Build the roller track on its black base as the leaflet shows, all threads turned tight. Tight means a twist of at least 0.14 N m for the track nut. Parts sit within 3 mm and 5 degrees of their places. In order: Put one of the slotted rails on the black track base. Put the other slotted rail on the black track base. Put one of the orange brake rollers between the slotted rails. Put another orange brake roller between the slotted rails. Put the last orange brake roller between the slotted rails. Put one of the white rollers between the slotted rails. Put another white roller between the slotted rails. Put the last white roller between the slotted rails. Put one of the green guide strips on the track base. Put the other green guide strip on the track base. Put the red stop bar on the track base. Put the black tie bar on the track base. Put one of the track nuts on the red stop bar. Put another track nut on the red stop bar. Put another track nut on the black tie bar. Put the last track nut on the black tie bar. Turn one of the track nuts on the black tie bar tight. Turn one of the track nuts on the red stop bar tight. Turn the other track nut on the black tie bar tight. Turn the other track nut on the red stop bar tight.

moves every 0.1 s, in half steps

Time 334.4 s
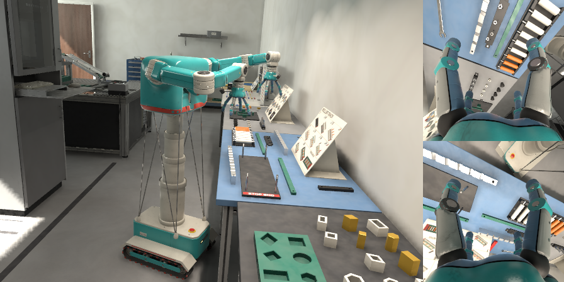C516 R538583689499600500541500591126t500427623i572500623m500572623r428500623e496541632 L595566778499600500459500409126t500573623i573500623m500427623r427500623e561524841

R498498501t500501500i499500500m500499500r501500500 L498498501
R497504490500502500500t500509500i491500500m500491500r509500500
R496512474500506500500t500512500i488500500m500488500r512500500
R493526450500510500500t500511499i489500499m500489499r511500499 L497496500
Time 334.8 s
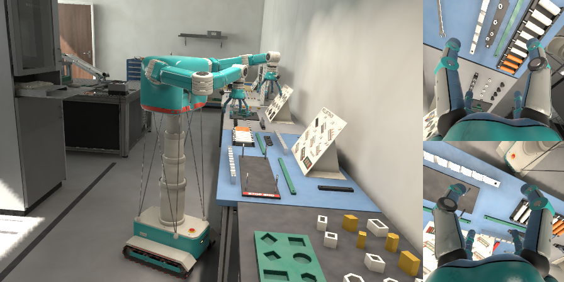C516 R538585685499600500543500590111t500438623i562500624m500562624r438500624e494542630 L595566778499600500459500409126t500573623i573500623m500427623r427500623e561524841

R492538431500512500500t500508499i490500499m500490499r510500499
R489544421500516500500t500506500i489500500m500489500r511500500
R490546415499518498500t500505500i488500500m500488500r512500500
R489550414500518500500t500505500i488500500m500488500r512500500
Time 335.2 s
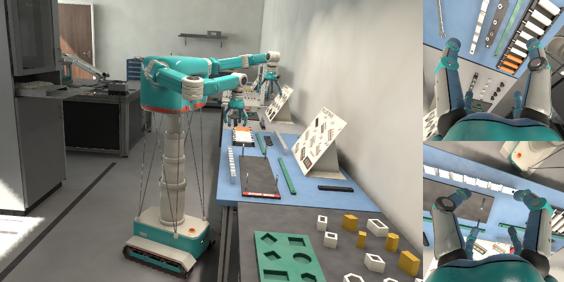C516 R536595667500600500554500584090t500446623i549500623m500549623r451500623e484547621 L594566778499600500459500409126t500573623i573500623m500427623r427500623e561524841

R490550411500518500500t500506500i488500500m500488500r512500500
R491548413500518500500t500508500i488500500m500488500r512500500
R491548413499518498500t500509500i488500500m500488500r512500500
R489548417499518498500t500509500i493500500m500493500r507500500
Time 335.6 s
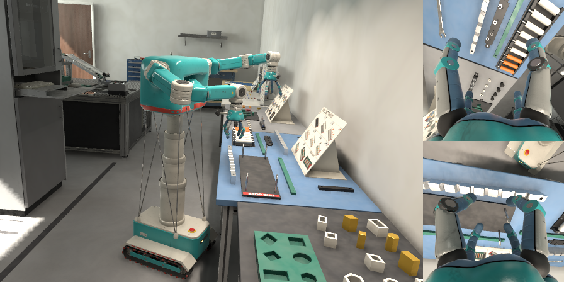C516 R534606649500600500565500576067t500455623i536500623m500536623r464500623e473551614 L594566778499600500459500409126t500573623i573500623m500427623r427500623e561524841

R490546418498516501500t500511500i495500500m500495500r505500500
R490536433498512501500t500512500i496500500m500496500r504500500
R492526451500510500500t500504499i493500498m500493498r507500498
R496514474499506498500t500514496i476500492m500476492r524500492
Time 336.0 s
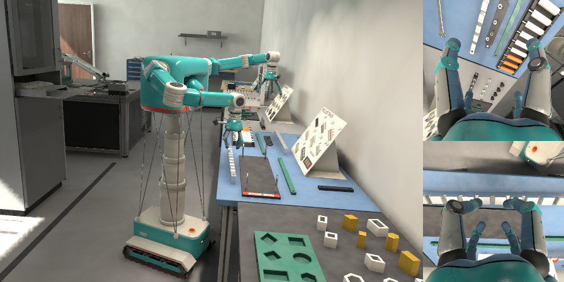C516 R533614636499600500571500570049t500466623i529500622m500529622r471500622e466554611 L594566778499600500459500409126t500573623i573500623m500427623r427500623e561524841

R497504490t500503499i496500499m500496499r504500499
Rt500512497i487500496m500487496r513500496
Rt500497502i512500504m500512504r488500504
hold
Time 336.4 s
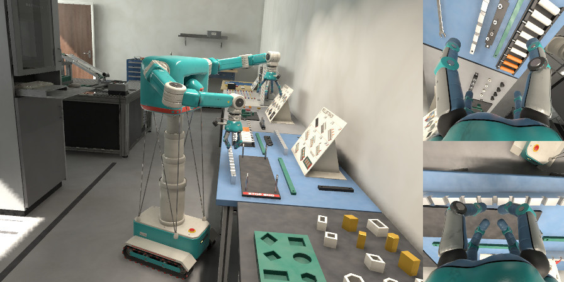C516 R533614635500600500571501570036t500473622i522500621m500522621r478500621e465554611 L594566778499600500459500409126t500573623i573500623m500427623r427500623e561524841

hold
R500496503
R498494504
hold
